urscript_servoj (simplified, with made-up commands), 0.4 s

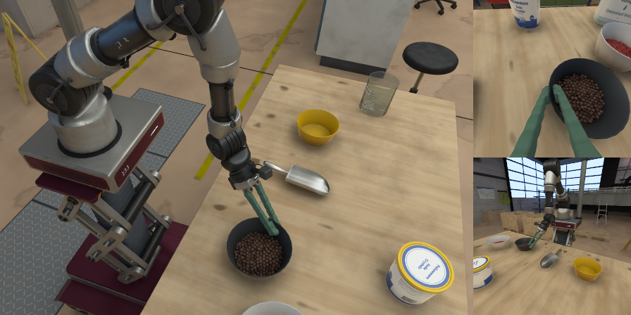R joints -5 48 0 128 -146 40 -22, 578 -48 45, 60 -31 -74, -20 -95 23, 2. Torso joints 325. Camera 623 -498 811, -21 63 -75, 95 31 0
servoj([-0.0838, 0.8427, -0.0001, 2.2398, -2.5560, 0.7012, -0.3850])
rq_move(250)
set_torso([0.325])

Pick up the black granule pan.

servoj([-0.0868, 0.8286, -0.0009, 2.2458, -2.5506, 0.6958, -0.3879])
rq_move(255)
